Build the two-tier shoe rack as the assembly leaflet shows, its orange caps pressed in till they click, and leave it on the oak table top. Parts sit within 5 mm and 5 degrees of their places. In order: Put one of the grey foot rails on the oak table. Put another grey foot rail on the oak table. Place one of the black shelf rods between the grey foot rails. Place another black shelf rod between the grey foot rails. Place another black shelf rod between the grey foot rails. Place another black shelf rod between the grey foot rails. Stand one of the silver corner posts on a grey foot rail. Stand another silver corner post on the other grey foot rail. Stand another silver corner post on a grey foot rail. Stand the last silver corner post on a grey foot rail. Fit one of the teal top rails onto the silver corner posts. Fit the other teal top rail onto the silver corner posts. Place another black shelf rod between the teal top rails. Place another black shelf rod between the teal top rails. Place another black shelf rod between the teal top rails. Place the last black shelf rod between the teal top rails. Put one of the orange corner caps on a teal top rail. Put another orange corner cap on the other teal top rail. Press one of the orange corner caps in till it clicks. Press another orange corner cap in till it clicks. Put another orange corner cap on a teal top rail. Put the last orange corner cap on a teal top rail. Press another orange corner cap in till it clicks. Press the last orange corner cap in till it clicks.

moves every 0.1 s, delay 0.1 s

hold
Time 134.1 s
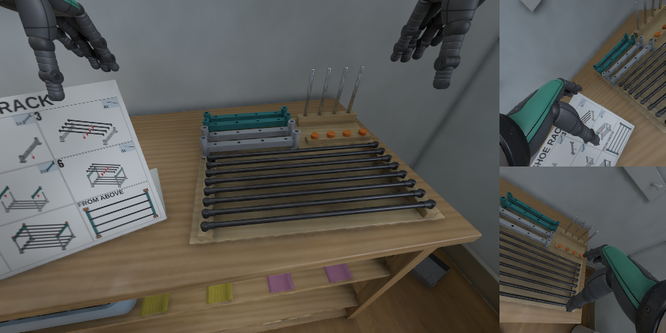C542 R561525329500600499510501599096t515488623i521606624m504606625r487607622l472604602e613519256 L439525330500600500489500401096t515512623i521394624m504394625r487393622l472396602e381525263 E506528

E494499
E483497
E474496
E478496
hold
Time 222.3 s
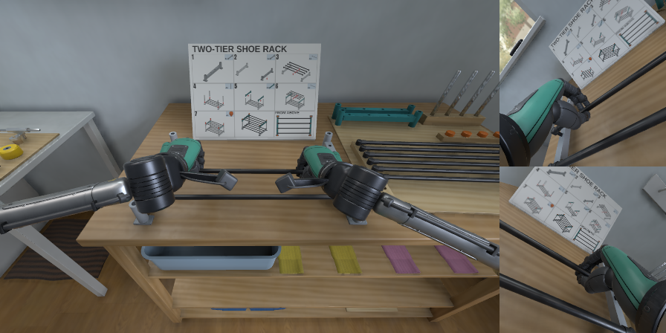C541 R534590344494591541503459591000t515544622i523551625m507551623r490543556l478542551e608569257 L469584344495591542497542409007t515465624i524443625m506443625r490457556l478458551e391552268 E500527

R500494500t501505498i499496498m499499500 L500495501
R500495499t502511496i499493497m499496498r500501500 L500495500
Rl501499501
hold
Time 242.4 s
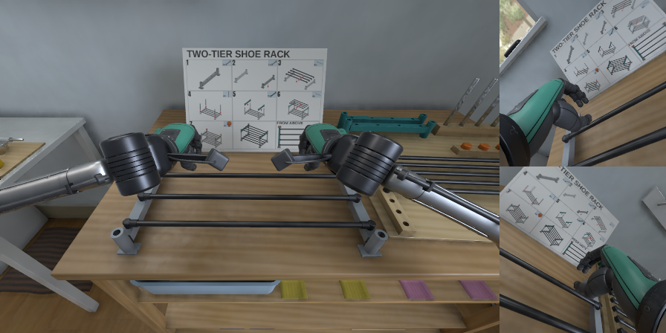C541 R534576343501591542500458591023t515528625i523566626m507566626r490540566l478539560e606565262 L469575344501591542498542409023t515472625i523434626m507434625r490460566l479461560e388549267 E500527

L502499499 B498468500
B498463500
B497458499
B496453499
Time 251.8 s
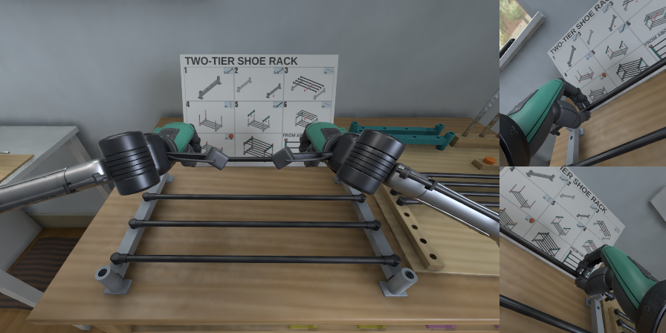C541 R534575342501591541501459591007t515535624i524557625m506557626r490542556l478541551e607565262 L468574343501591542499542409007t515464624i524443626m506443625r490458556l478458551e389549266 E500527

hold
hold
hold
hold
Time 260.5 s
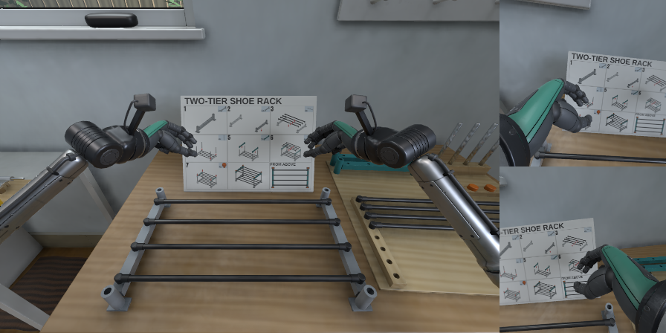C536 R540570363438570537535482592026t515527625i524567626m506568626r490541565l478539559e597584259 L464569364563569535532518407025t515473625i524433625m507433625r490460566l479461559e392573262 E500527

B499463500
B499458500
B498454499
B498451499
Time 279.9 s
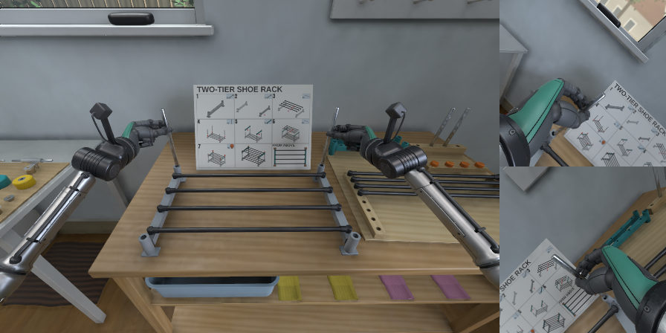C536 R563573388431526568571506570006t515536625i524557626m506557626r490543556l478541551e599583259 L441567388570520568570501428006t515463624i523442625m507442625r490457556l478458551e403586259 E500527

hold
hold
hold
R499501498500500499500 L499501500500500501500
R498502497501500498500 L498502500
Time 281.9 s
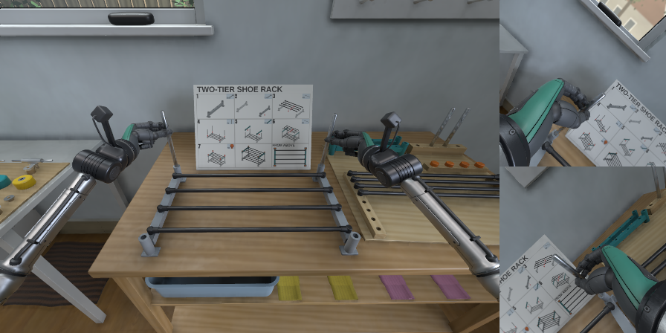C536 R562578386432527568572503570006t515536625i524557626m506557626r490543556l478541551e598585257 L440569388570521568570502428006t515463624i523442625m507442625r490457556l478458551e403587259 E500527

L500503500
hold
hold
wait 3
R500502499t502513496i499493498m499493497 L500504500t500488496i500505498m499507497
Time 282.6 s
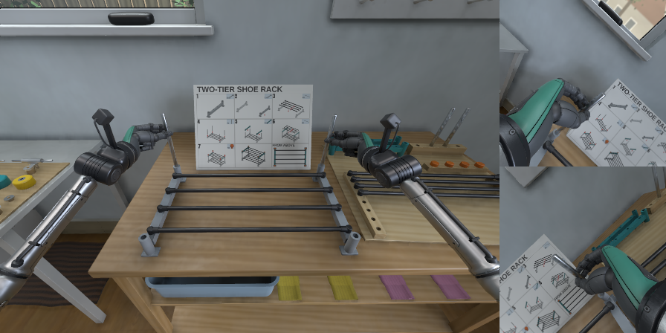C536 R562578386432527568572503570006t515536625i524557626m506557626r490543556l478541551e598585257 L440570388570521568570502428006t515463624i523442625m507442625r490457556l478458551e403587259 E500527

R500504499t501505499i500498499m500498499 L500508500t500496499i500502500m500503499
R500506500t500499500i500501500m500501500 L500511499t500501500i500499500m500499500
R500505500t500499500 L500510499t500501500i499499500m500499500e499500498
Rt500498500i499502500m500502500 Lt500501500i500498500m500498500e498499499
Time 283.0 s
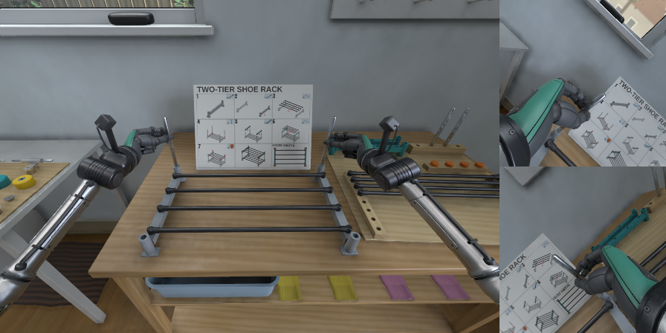C536 R562579386432527568572503570009t515534625i524558626m506558626r490543556l478541551e598586256 L440574388570521568570502428009t515465624i523441625m507441626r490457556l478458551e404588258 E500527

Rt500498500i500502500m500503500 Lt500502500i500497500m500498500
Rt500495500i500505500m500506500r500499501l500499501 L500500500t500506500i500494500m500494500r500501501l500501501
Rt500492499i500509499m500509499r500499502l500499504 Lt500508500i500492500m500492500r500500503
Rr500499505l500499503 Lr500501504l501502505
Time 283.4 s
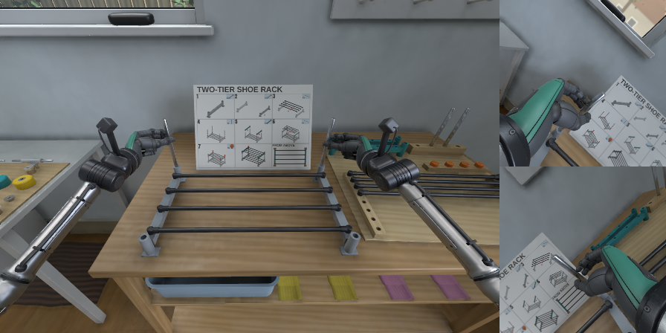C536 R562580386432527568572503570018t515530625i524562626m506563626r490542556l478541552e598586256 L440575388570521569570502428018t515469624i523436625m507436626r490457557l478459551e403588258 E500527

R504500496i500505500r500499504l501499506 L496500496r500503505l501501504
R512500488t500499500r500499506 L488500488r500502506
R513498477501500501500r500499505l501499504e517498478 L487498477t500501500r500501505l501502503
R505496468502500501500r500499504e514503471 L496495468l500501503
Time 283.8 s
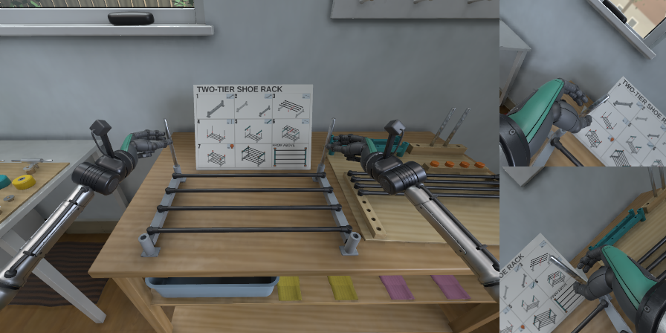C536 R565580383432527569572503570029t515525624i524569625m506569625r490541563l479539558e599586254 L437575384570521569570502429027t515474624i523432625m507431626r490460563l479460556e402588255 E500527

R492495462504500502500t500503500i500499500m500499500e506511468 L508493462501500499500t500499500i500501500m499501500r500500502l500501502
R482494458505500503500t501507498i499497499m500497499r499500500l500500499 L519492459501500498500t500499500l500500501
R478494460505500503500t500502500i500499500m500499500r500500501l500501500 L522492461501500497500m500501500l500500501
R481495467504500502500t500498500l500500501 L520492468
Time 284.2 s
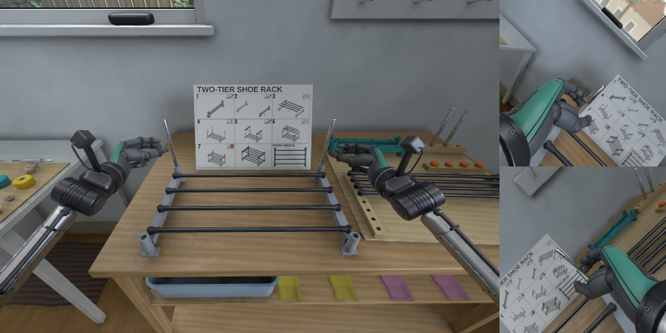C536 R561578367432521570572501570023t516529623i524567625m506567625r490540565l479539559e602590241 L441572369570519569570501429026t515473624i523433625m506432626r490460566l479462558e399591243 E500527

R487496477503500502500l500500501 L513495478501501499500l500499501
R493498489 L507498490
hold
hold
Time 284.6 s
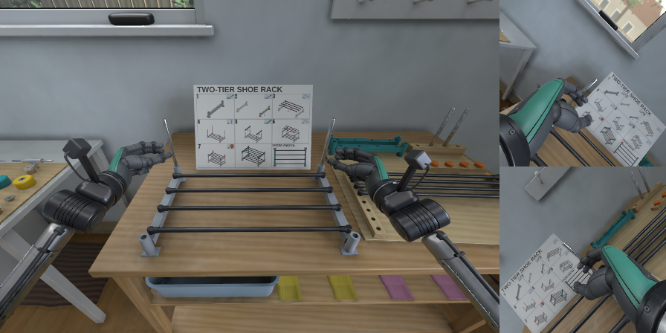C536 R556576359432518571572500570026t515526624i524568625m506567625r490540566l478539560e599595233 L446571361571518569570501428026t515473624i523433625m507432626r490460566l478461559e401595237 E500527

L500500500
L500499499
hold
hold
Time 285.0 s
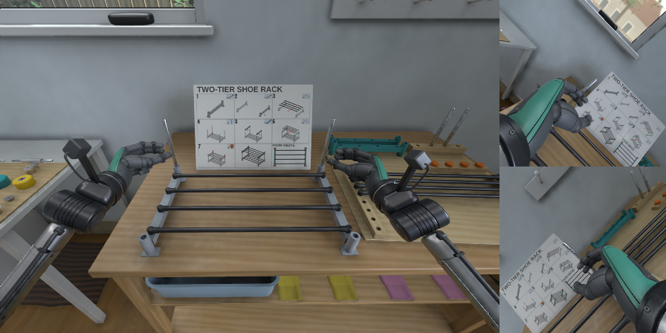C536 R556576359431517571572500570026t515526624i524568625m506567625r490540566l478539560e599595233 L446571361571518569570501428026t515473624i523433625m507432626r490460566l478461560e401595237 E500527

hold
hold
hold
B500497500
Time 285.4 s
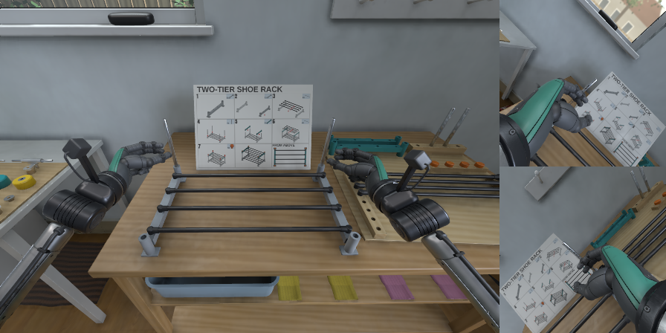C536 R556576359431517571572500570026t515526624i524568625m506567625r490540566l478539560e599595233 L446571361571518569570501428026t515473624i523433625m507432626r490460566l478461559e401595237 E500527

B501492500
B502485500
B503479500
B503474500
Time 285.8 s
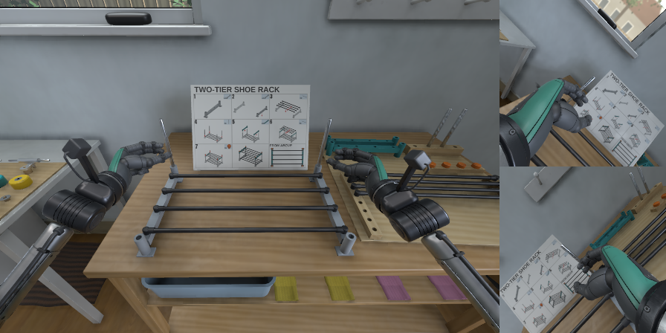C536 R556576359431518571572500570026t515526624i524568625m506567625r490540566l478539560e599595233 L446571361571518569570501428026t515473624i523433625m507432626r490460566l478461559e401595237 E500527

B504468500
B505463500
B505458500
B506453500
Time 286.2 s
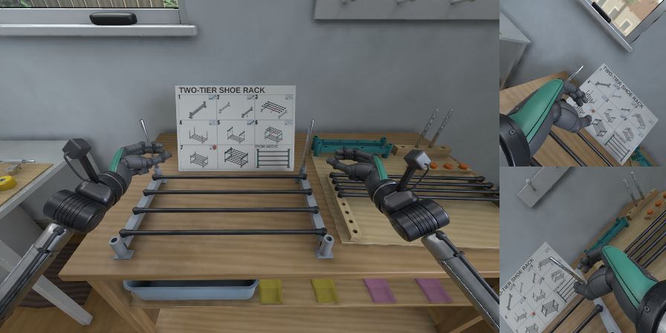C536 R556576359431518571572500570026t515526624i524568625m506567625r490540566l478539560e599595233 L446571361571518569570501428026t515473624i523433625m507432626r490460566l478461560e401595237 E500527

B506448500
B507444500
B507440500
R501500500 B508437501
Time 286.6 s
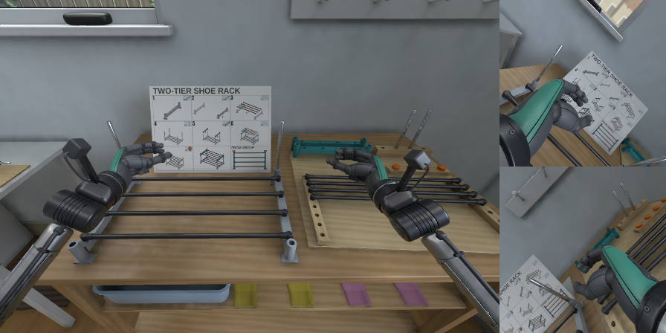C536 R556576359431518571572500570026t515526624i524568625m506567625r490540566l478539560e596595232 L446571361571518569569501428026t515473624i523433625m507432626r490460566l478461559e398595236 E500527

B508434501
B509431500
B509429500
B509428500
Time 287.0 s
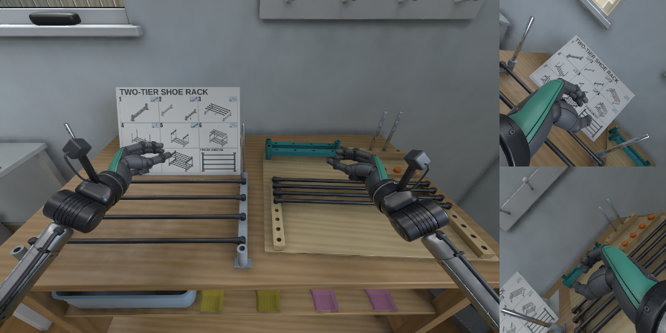C536 R556576359431518571572500570026t515526624i524568625m506567625r490540566l478539560e599595233 L446571361571518569570501428026t515473624i523433625m507432626r490460566l478461560e401595237 E500527

B509427500
B509426500
B509426500
B509426500
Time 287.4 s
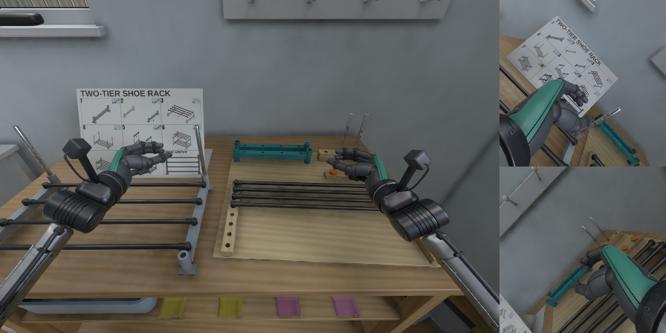C536 R556576359431518571572500570026t515526624i524568625m506567625r490540566l478539560e595595232 L446571361571518569570501428026t515473624i523433625m507432626r490460566l478461559e397595236 E500527

B509427500
B509429501
B509431501
B508434500
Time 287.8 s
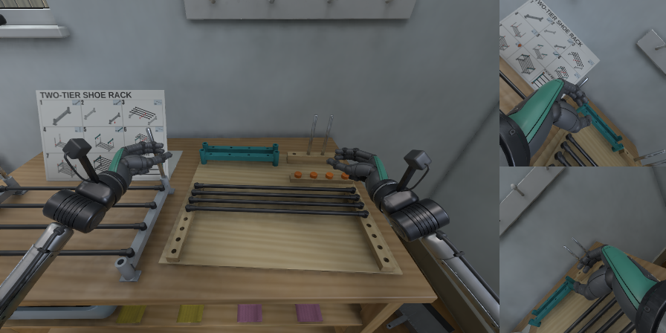C536 R556576359431517571572500570026t515526624i524568625m506567625r490540566l478539560e595595232 L446571361571518569570501428026t515473624i523433625m507432626r490460566l478461560e397595236 E500527

B508436500
B507440500
B507443500
B506448500
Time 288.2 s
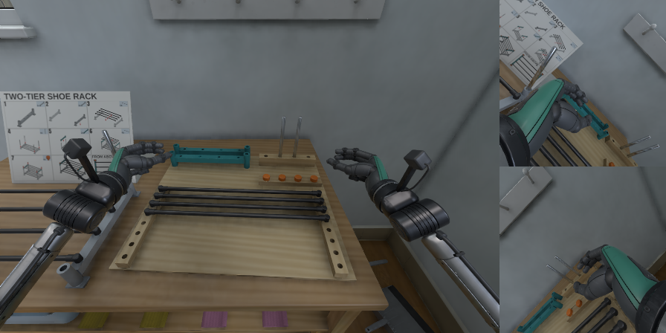C536 R556576359431517571572500570026t515526624i524568625m506567625r490540566l478539560e595595232 L446571361571518569570501428026t515473624i523433625m507432626r490460566l478461560e397595236 E500527

B506452500
B506457500
B505461500
B504467500
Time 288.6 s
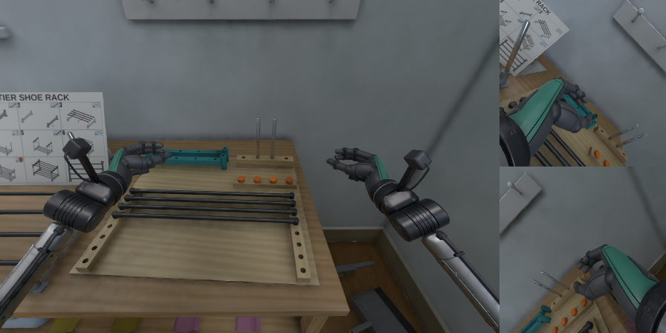C536 R556576359431517571572500570026t515526624i524568625m506567625r490540566l478539560e598595232 L446571361571518569570501428026t515473624i523433625m507432626r490460566l478461560e400595237 E500527

B503473500
B503479500
B502484500
B501490500
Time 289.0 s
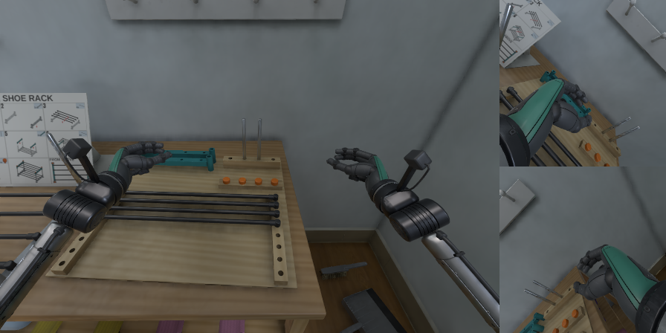C536 R556576359431517571572500570026t515526624i524568625m506567625r490540566l478539560e598595233 L446571361571518569570501428026t515473624i523433625m507432626r490460566l478461560e400595237 E500527

hold
hold
hold
hold
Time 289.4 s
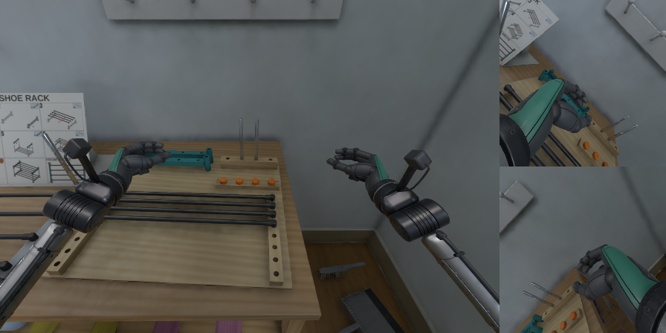C536 R556576359431517571572500570026t515526624i524568625m506567625r490540566l478539560e599595233 L446571361571518569570501428026t515473624i523433625m507432626r490460566l478461560e401595237 E500527

hold
hold
hold
hold
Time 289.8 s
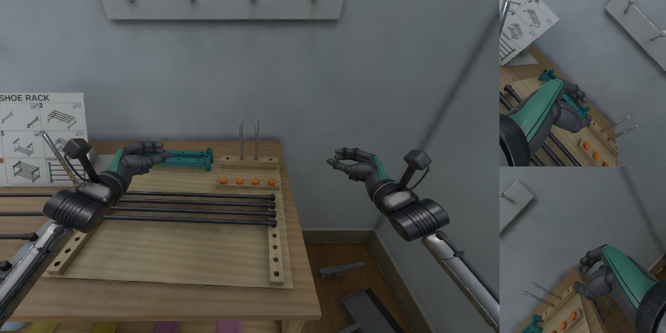C536 R556576359431517571572500570026t515526624i524568625m506567625r490540566l478539560e599595233 L446571361571518569570501428026t515473624i523433625m507432626r490460566l478461560e401595237 E500527

R490503508 L509503508
R480507517 L520507518
R471511526 L529511527
R466513531 L534513531
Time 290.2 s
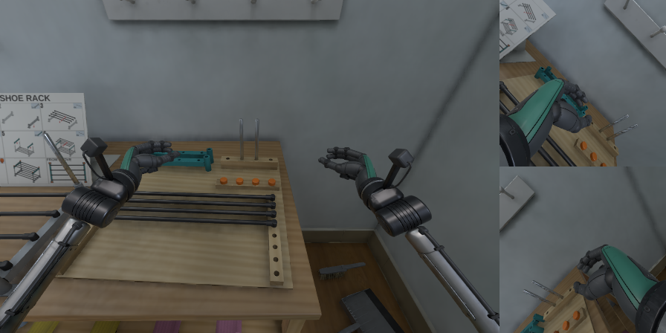C536 R549579366431517571572500570026t515526624i524568625m506567625r490540566l478539560e592598239 L453573367571518568569501428026t515473624i523433625m507432626r490460566l478461560e408598243 E500527

R462513532 L537514532
R462513531e463505530 L537513532
R462513531 L537512532
R463512532 L537512533500499499500e538498528
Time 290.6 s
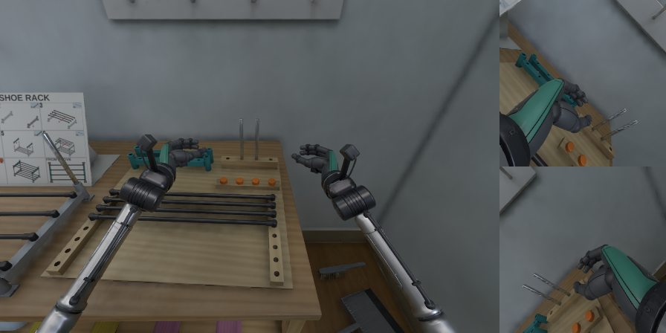C536 R536584378431517570572500570026t515526624i524568625m506567625r490540566l478539560e580601249 L466578379571518568569501428026t515473624i523433625m507432626r490460566l478461560e420600252 E500527

R462510533e465493530 L538511533e533492529
R464507532e471488530 L535508532e524486530
R472503527500500499500 L528503527e516484527
R480502520 L520501520e513488520
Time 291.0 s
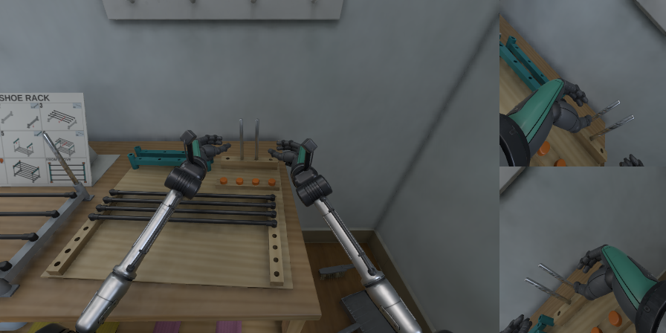C536 R521588391431517570571500570026t515526624i524568625m506567625r490540566l478539560e566598261 L481582393571517569570500428026t515473624i523433625m507432626r490460566l478461560e433597264 E500527

R489500511 L511500511500500500500
hold
hold
hold
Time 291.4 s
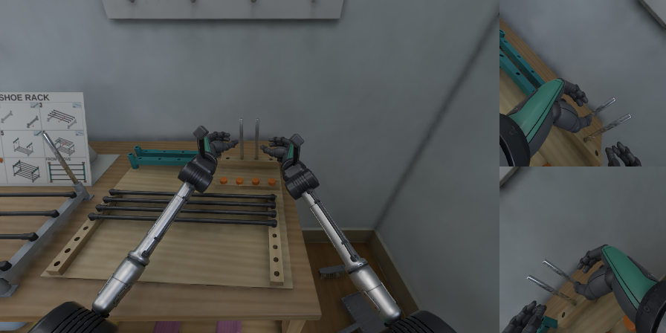C536 R517588395431518570571500570026t515526624i524568625m506567625r490540566l478539560e560596266 L486582397571517569570500428026t515473624i523433625m507432626r490460566l478461560e437594270 E500527

hold
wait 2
R493500506 L506499506
R487500512 L512499511
R485499514 L514499514
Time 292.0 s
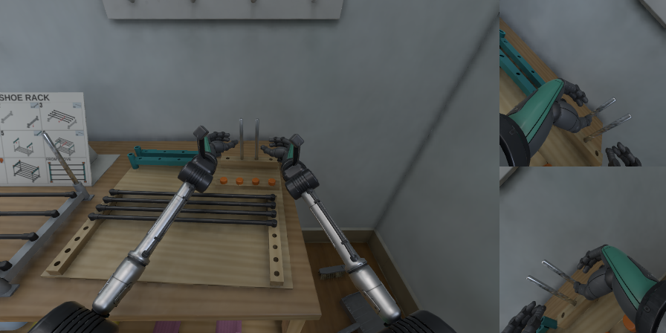C536 R516588396431518570572500570026t515526624i524568625m506567625r490540566l478539560e559595267 L486582398571517569570500428026t515473624i523433625m507432626r490460566l478461560e438593271 E500527

R487499513t500502500i500497500m500498500 L512501513t500497500i501502500m500503500
R489499511t500504500i500495500m500495500 L511499511t500495500i501504500m500506500
R490499509i500495500 L510499509t500495500i500505500
R494499505t500503500i500495500m500495500 L506499505t500495500i500505500m500506500
